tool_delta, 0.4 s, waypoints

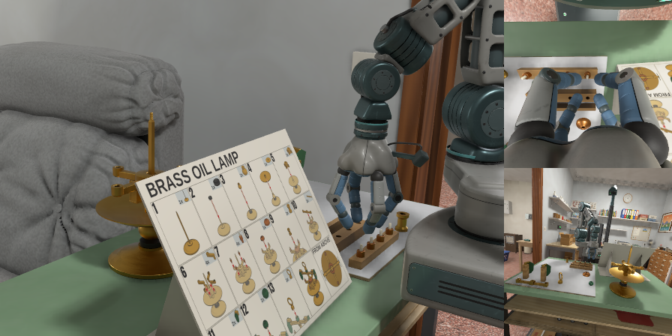R 224 399 1132, 0 100 0, -98 1 -21, 38, tips 0 -29 158, 29 0 157, 0 28 157, -28 0 158. Base. Camera 498, 1 26 96, 100 -4 0

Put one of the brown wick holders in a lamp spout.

R501500507499500499499i500500500m500501500r500500500
